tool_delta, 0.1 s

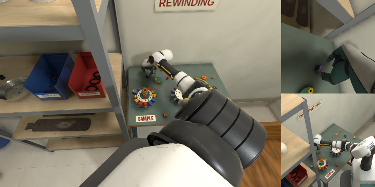R 51 670 646, 8 98 16, -88 -1 47, 18, tips 15 24 125, 15 70 126, 6 43 74, -10 41 66, -21 40 59. Base. Head -45 55. Camera 1528, 0 82 57, 100 0 0

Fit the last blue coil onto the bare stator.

R502501513500500498499t500501500i500498499m500500500r500500500l500500499 B500500500
